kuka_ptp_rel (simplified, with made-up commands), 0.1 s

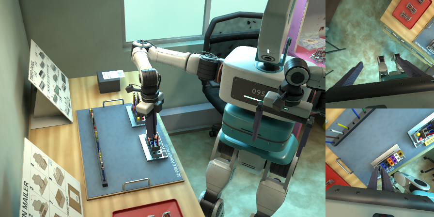R joints 107 86 -96 129 -81 95 -48, 320 -349 127, 0 5 -100, -100 -2 0, 13. L joints 135 35 -98 106 -50 98 -109, 350 130 314, 0 0 -100, 0 -100 0, 128. Torso joints 312. Base. Camera 1253 233 1035, -71 -40 -58, -51 86 2

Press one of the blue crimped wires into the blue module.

R: PTP_REL {A1 1.25, A2 -0.47, A3 1.85, A4 -1.37, A5 1.90, A6 2.54, A7 -0.34}
